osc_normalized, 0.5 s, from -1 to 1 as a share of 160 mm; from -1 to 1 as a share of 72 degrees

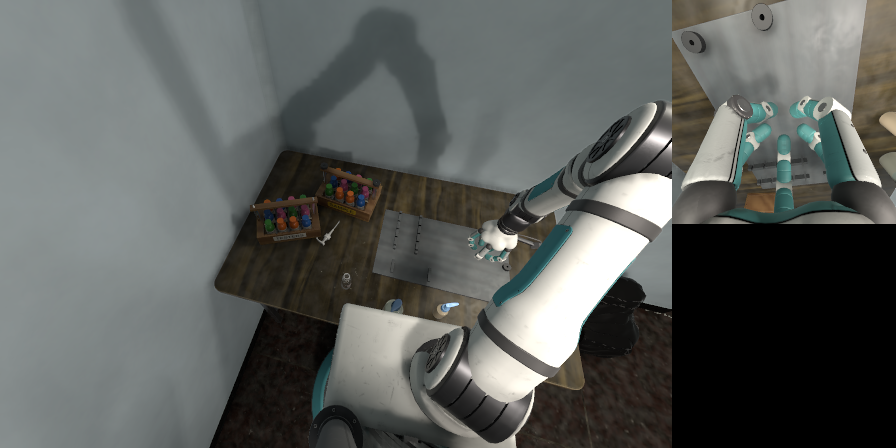R 494 -200 104, 0 0 -100, -36 93 0, 35, tips 0 -26 147, 24 -8 146, 15 21 146, -15 20 146, -24 -8 147. Base. Camera 9 199 923, 51 10 -86, 20 -98 0

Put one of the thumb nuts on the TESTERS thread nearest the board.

[-0.017, -0.645, -0.191, 0.003, 0.001, 0.136, 0.56, 0.000, 0.000, 0.000, 0.000, 0.000, 0.000, 0.000, 0.000, 0.000, 0.000, 0.000, 0.000, 0.000, 0.000, 0.000, 0.000, 0.000, 0.000]
